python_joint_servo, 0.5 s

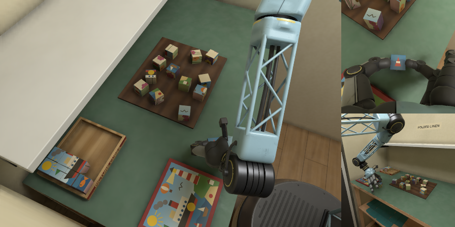R joints 17 78 52 129 -116 92 -104, 547 98 40, 41 -50 -77, -76 -65 2, 33, tips 0 -29 157, 30 120 161, 0 27 160, -30 117 163. Torso joints 620. Camera 482 459 738, 29 -45 -84, -83 -56 1
arm.servo_j([0.298, 1.361, 0.906, 2.260, -2.028, 1.608, -1.823])
arm.gripper.move(0.033)
arm.move_thumb(0.000, -0.029, 0.157)
arm.move_index(0.030, 0.120, 0.161)
arm.move_middle(0.000, 0.027, 0.160)
arm.move_ring(-0.030, 0.117, 0.163)
torso.move(0.620)

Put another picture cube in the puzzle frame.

arm.servo_j([0.300, 1.351, 0.911, 2.266, -2.019, 1.607, -1.825])
arm.gripper.move(0.029)
arm.move_thumb(0.000, -0.028, 0.157)
arm.move_index(0.030, 0.111, 0.167)
arm.move_middle(0.000, 0.024, 0.159)
arm.move_ring(-0.030, 0.117, 0.164)
